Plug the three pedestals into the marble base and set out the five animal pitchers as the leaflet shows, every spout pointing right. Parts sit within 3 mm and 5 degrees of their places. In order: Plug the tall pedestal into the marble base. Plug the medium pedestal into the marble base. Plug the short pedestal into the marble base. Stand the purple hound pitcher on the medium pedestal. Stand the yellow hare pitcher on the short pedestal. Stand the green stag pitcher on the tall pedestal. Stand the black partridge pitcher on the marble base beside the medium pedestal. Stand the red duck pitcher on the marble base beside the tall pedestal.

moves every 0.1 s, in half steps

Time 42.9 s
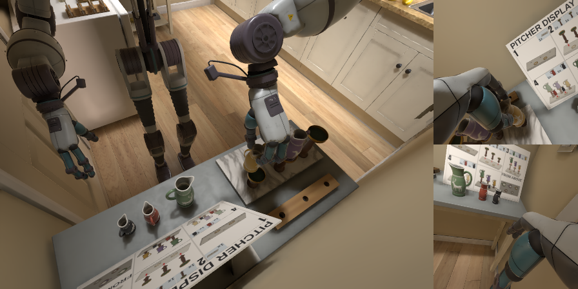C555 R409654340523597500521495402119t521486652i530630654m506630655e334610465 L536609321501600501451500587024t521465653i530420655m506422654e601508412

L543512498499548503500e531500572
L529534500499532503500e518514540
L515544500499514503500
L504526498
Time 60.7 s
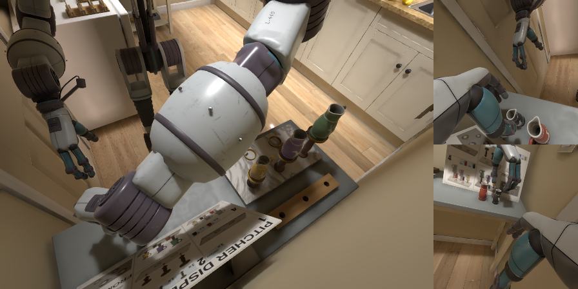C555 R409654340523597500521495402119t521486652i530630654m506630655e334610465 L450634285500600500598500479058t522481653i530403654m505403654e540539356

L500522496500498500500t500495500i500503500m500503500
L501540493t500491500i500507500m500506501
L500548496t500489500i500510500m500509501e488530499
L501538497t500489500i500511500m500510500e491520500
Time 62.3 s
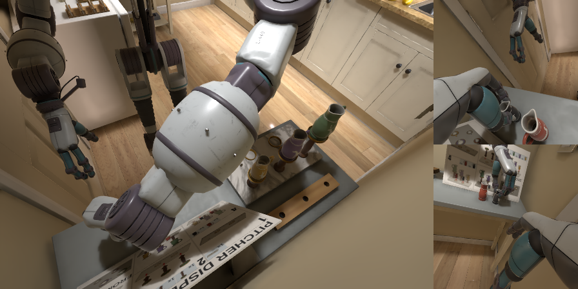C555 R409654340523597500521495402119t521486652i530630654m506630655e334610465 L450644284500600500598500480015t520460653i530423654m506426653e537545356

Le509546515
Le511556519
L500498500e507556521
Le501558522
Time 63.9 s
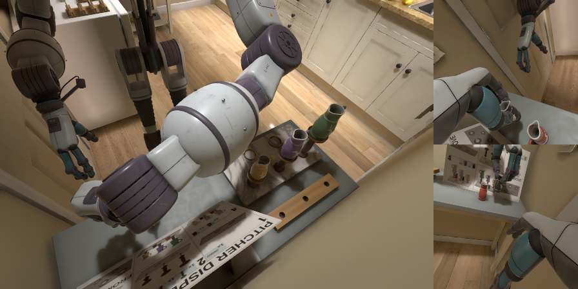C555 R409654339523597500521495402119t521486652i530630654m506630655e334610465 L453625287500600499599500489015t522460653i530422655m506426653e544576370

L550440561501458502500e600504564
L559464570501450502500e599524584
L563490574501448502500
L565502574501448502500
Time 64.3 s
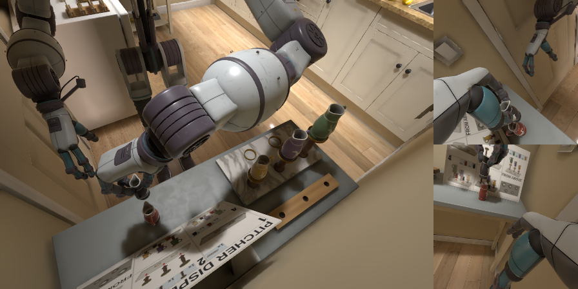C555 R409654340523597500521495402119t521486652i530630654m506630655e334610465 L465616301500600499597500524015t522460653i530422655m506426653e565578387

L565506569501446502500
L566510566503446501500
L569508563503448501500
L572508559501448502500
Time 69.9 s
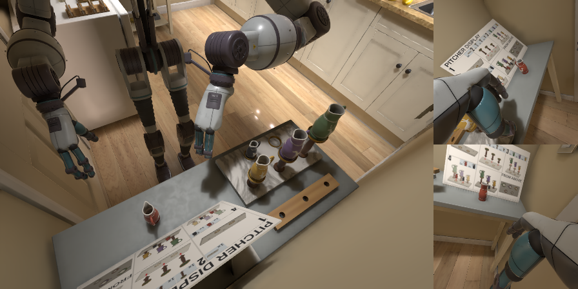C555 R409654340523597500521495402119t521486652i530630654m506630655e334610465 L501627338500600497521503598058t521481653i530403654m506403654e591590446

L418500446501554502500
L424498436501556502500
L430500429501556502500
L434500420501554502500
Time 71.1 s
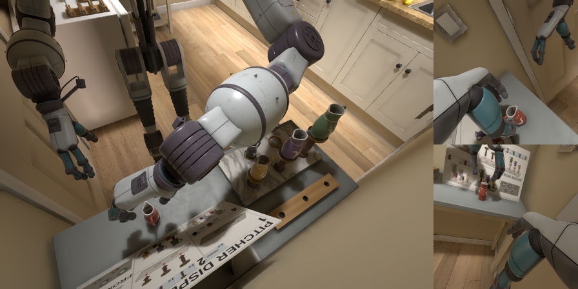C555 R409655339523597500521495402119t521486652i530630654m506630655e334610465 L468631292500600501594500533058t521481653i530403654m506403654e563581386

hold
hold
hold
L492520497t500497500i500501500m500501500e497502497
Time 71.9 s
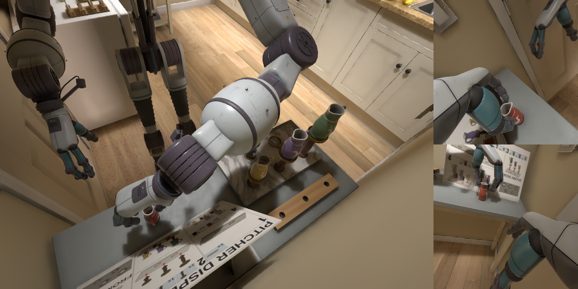C555 R409654340523597500521495402119t521486652i530630654m506630655e334610465 L466641291500600500594500534037t521470653i529412654m506412654e559584386

Lt500490500i500511500m500511500
Lt500492500i500510500m500510500
Lt500498499i500501500m500501500
Lt501494498i500503499m500499499
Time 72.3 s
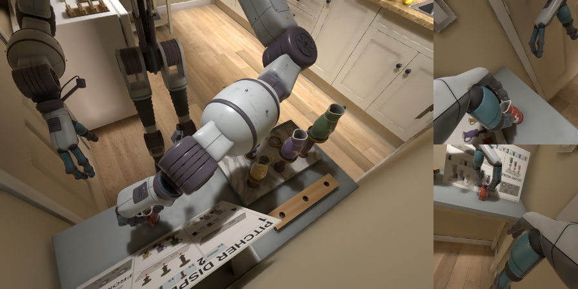C555 R409654340523597500521495402119t521486652i530630654m506630655e334610465 L466641291500600500594500534023t521464653i530419655m506421654e559584386

Lt501490497i500505498m500500499
Li500506498
Lt501491498i500508498m500503500
L501498502
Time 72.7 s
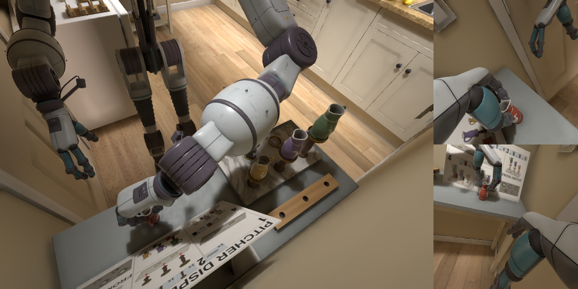C555 R409654340523597500521495402119t521486652i530630654m506630655e334610465 L466642291500600500594500534020t521461653i530419654m506422654e559584386

L503480505500498500500t502491498
L510458511500494500500t502490498i500509498m500502499
L530450532500484500500
L550456556500472500500
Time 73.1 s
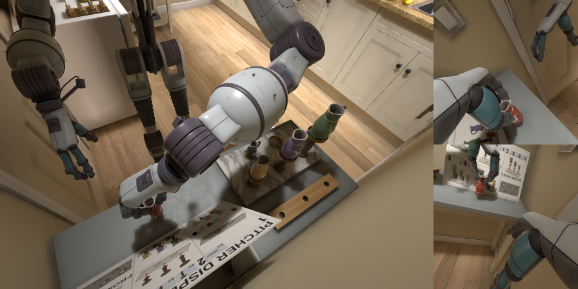C555 R409654339523597500521495402119t521486652i530630654m506630655e334610465 L471633296501600500591499542019t521461653i531420655m505423653e565582389

L564464572501464502500
L568470576501462502500
L570476576502462499500e572492590
L571476573502462499500e566488591
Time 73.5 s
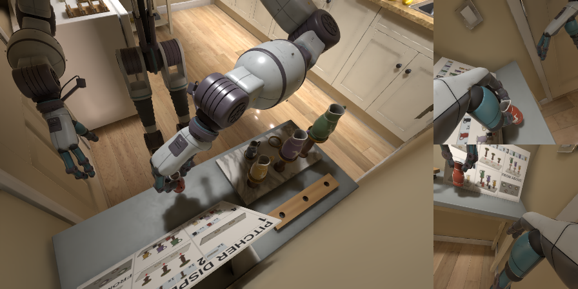C555 R409654340523597500521495402119t521486652i530630654m506630655e334610465 L486627312500600500575500566019t521461653i531420655m505423653e582581408

L572476570502462499500e559490594
L574478569502462499500e553490595
L576476569500460500500e548486595
L579476565500460500500
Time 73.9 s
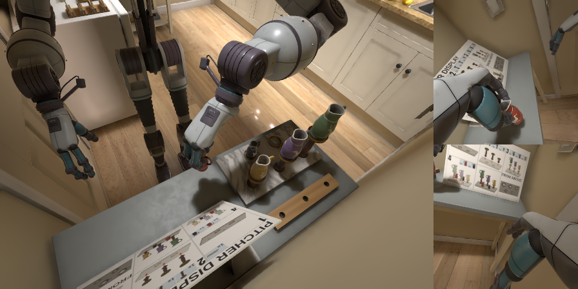C555 R409654340523597500521495402119t521486652i530630654m506630655e334610465 L502622327500600499552501586019t521461653i531420655m505423653e594579430

L580476562502462499500
L581476560502462499500
L583476556502460499500
L587476555502460499500
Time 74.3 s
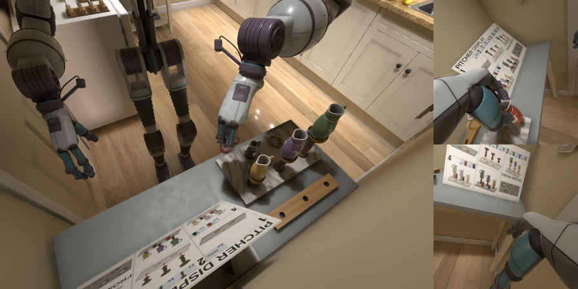C555 R409654340523597500521495402119t521486652i530630654m506630655e334610465 L520616340500600500524500597019t521461653i531420655m505423653e602574450

L588476552502460499500
L590478547502460499500e523452578
L592476541501460497500t503490498
L594476540501460497500
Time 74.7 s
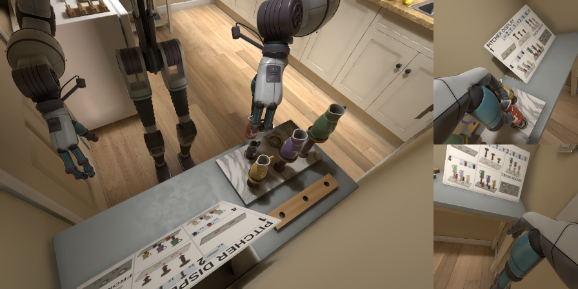C555 R409654340523597500521495402119t521486652i530630654m506630655e334610465 L540611350500600500494500600019t521461653i531420655m505424653e607564469

L595488540502460499500
L594500536502462499500i499510497
L586528533502466499500
L577552528501470497500
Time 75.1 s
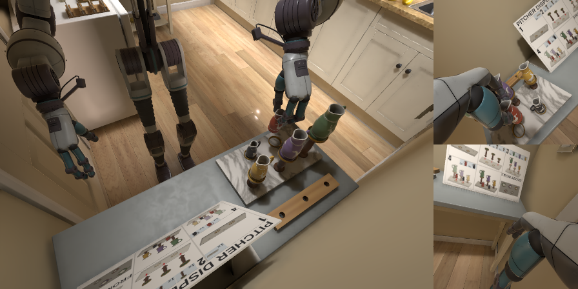C555 R409654340523597500521495402119t521486652i530630654m506630655e334610465 L560614358499600501467499594019t522461653i530420655m505424653e608556483

L554576521501478497500
L530584513499486498500e493514514
L513574505
L503552503
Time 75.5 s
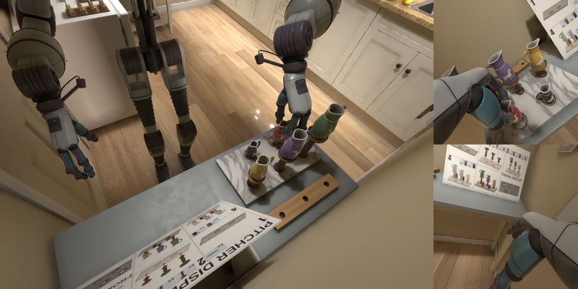C555 R409654340523597500521495402119t521486652i530630654m506630655e334610465 L566630360500600501458499591019t522461653i530420655m505424653e607557487

L500526500500500500500
L498508501
hold
hold
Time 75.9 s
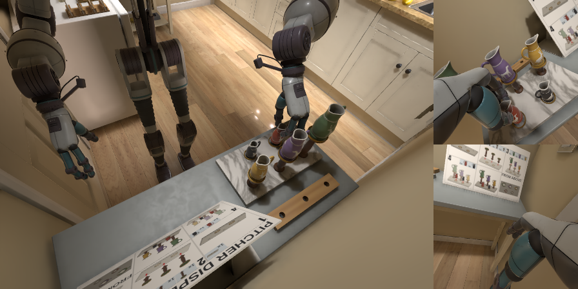C555 R409654340523597500521495402119t521486652i530630654m506630655e334610465 L566632361500600501458499591019t522461653i530420655m505424653e606559488

L499504503497494499500
L501506506495488498500
L502506508495488498500
L501506506495488498500
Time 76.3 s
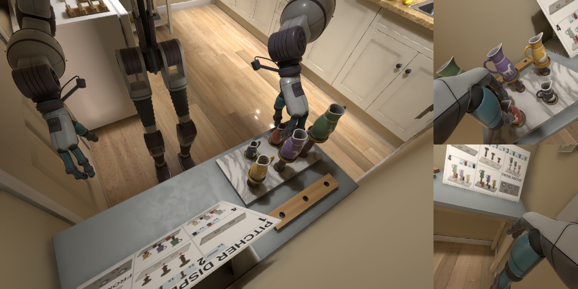C555 R409654340523597500521495402119t521486652i530630654m506630655e334610465 L566633362501600497451503587019t522461653i530420655m505424653e606560489

L500512504
L500514500499498498500
L500514500
L500512500
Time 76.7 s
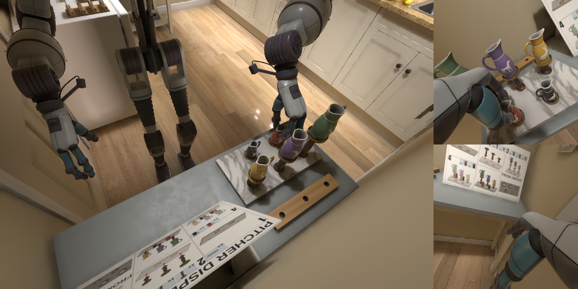C555 R409654340523597500521495402119t521486652i530630654m506630655e334610465 L566636362502600496449504586019t522461653i530420655m505424653e605562489

L501506502
hold
L500500500
hold
Lt502492498i499507498
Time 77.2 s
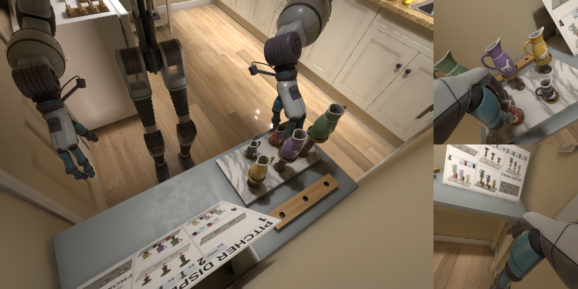C555 R409654340523597500521495402119t521486652i530630654m506630655e334610465 L567637362502600496449504586019t522461653i530420655m505424653e605562489

L500502500t501497499i500502499m501500500
Lt500501500i500499500m500499500
hold
Lt500501500m500499500
Lt500501500i500499500m500498500
Lt500503500i500497500m500496500
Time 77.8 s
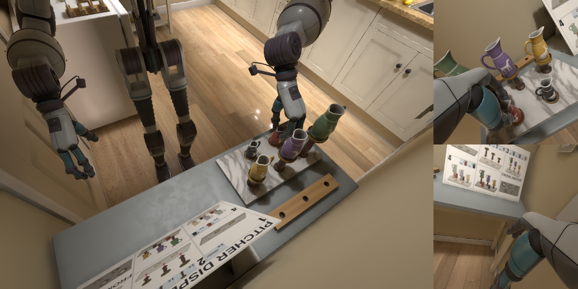C555 R409654340523597500521495402119t521486652i530630654m506630655e334610465 L567637362502600496449504586023t521463653i530418655m506422653e605562489

Lt500508500i500493500m500492501
Lt500510500i500491500m500490501
Lt500511500i500490500m500489501
L500496500i500494500
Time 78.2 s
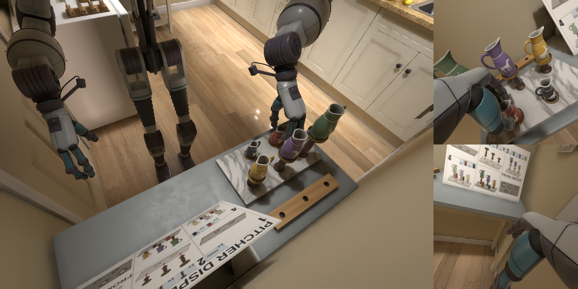C555 R409654340523597500521495402119t521486652i530630654m506630655e334610465 L566637362502600496449504586044t521473653i530408655m506411654e605562489

L500478500i500499500m500496500
L499452503
L491428515
L482416528
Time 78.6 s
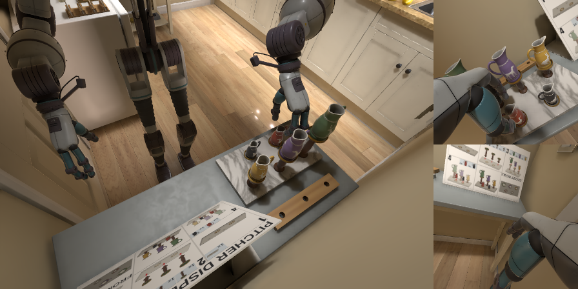C555 R409654339523597500521495402119t521486652i530630654m506630655e334610465 L566628363502600496450504586050t521477653i530407655m506407654e606558490

L474416543
L468426550
L474454543
L483482530
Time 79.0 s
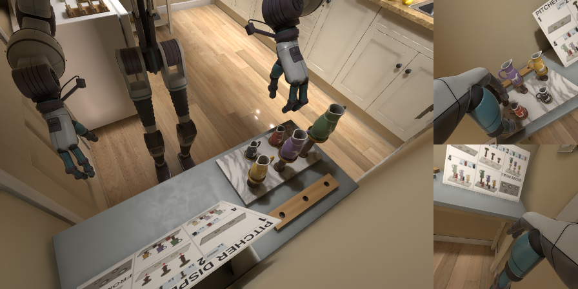C555 R409654340523597500521495402119t521486652i530630654m506630655e334610465 L560612373502600496449505586050t521477653i530407655m506407654e607548496

L491498515
L497502503501500502500
hold
hold
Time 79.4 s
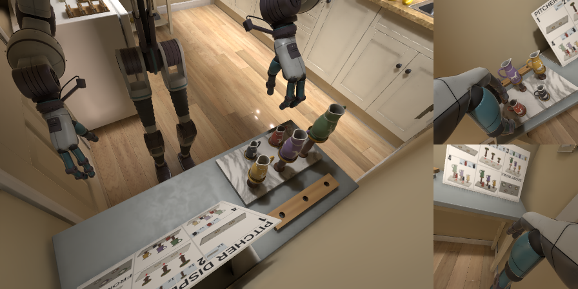C555 R409654340523597500521495402119t521486652i530630654m506630655e334610465 L559612375501600496449504586050t521477653i530407655m506407654e607547497

hold
hold
hold
hold
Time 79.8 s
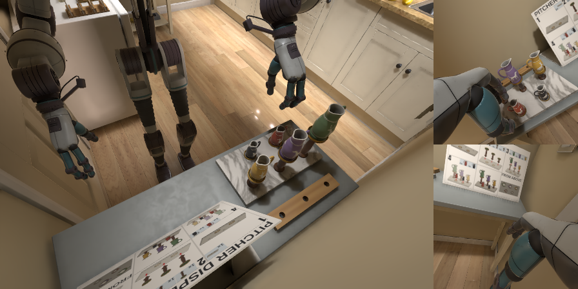C555 R409654340523597500521495402119t521486652i530630654m506630655e334610465 L559612375501600496449504586050t521477653i530407655m506407654e607547497

hold
hold
hold
hold
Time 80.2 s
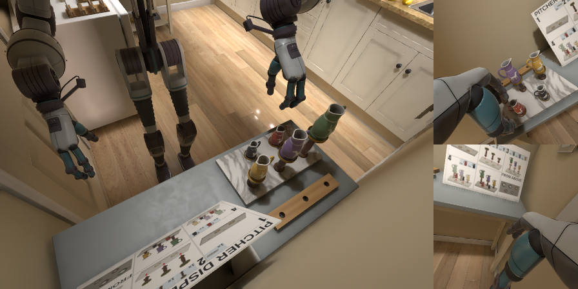C555 R409654340523597500521495402119t521486652i530630654m506630655e334610465 L559612375501600496449504586050t521477653i530407655m506407654e607547497

done
